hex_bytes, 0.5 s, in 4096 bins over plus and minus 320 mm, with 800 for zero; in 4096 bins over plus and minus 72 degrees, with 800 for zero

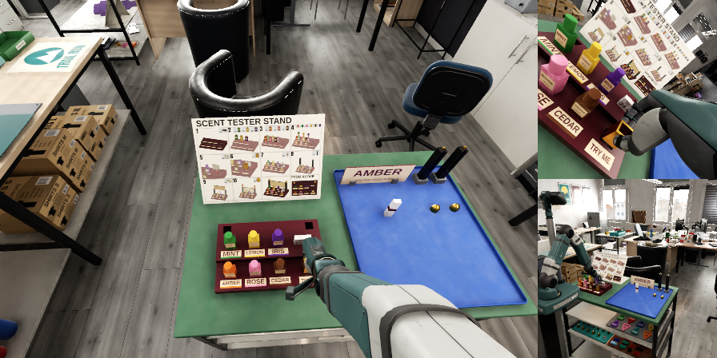R 112 693 238, 4 100 1, -7 -1 100, 21, tips 16 29 124, 21 64 125, 4 65 125. Base. Head 87 53. Camera 776, 0 80 61, 100 0 0

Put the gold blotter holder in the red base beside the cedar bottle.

802800830800800800EF6800800800800800800800800800800800800800800
